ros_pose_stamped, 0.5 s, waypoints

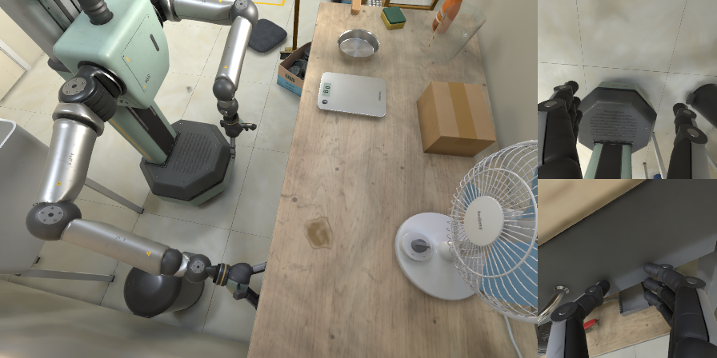R 694 -611 690, 95 -1 -32, -13 -93 -35, 47, tips 0 -34 145, 23 31 147, 0 31 146, -23 31 146. L 407 -54 553, 0 0 -100, 0 -100 0, 126, tips 0 76 145, 23 -74 147, 0 -74 147, -23 -74 147. Camera 707 -614 1478, -12 40 -91, 98 21 -4
right_pose: {position: {x: 0.6942, y: -0.6115, z: 0.6901}, orientation: {x: -0.796, y: 0.160, z: -0.574, w: 0.107}}
right_gripper: {position: 0.0473}
right_thumb: {thumb_x: 0.0000, thumb_y: -0.0341, thumb_z: 0.1454}
right_index: {index_x: 0.0230, index_y: 0.0307, index_z: 0.1466}
right_middle: {middle_x: 0.0000, middle_y: 0.0310, middle_z: 0.1465}
right_ring: {ring_x: -0.0230, ring_y: 0.0309, ring_z: 0.1463}
left_pose: {position: {x: 0.4067, y: -0.0541, z: 0.5535}, orientation: {x: -1.000, y: 0.000, z: 0.001, w: 0.001}}
left_gripper: {position: 0.1261}
left_thumb: {thumb_x: 0.0000, thumb_y: 0.0757, thumb_z: 0.1449}
left_index: {index_x: 0.0230, index_y: -0.0741, index_z: 0.1465}
left_middle: {middle_x: 0.0000, middle_y: -0.0741, middle_z: 0.1465}
left_ring: {ring_x: -0.0230, ring_y: -0.0741, ring_z: 0.1465}

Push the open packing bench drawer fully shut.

right_pose: {position: {x: 0.7020, y: -0.6132, z: 0.6903}, orientation: {x: -0.798, y: 0.161, z: -0.572, w: 0.105}}
right_gripper: {position: 0.0455}
right_thumb: {thumb_x: 0.0000, thumb_y: -0.0318, thumb_z: 0.1444}
right_index: {index_x: 0.0230, index_y: 0.0310, index_z: 0.1467}
right_middle: {middle_x: 0.0000, middle_y: 0.0308, middle_z: 0.1461}
right_ring: {ring_x: -0.0230, ring_y: 0.0303, ring_z: 0.1462}
left_pose: {position: {x: 0.4070, y: -0.0541, z: 0.5534}, orientation: {x: -1.000, y: 0.000, z: 0.001, w: 0.001}}
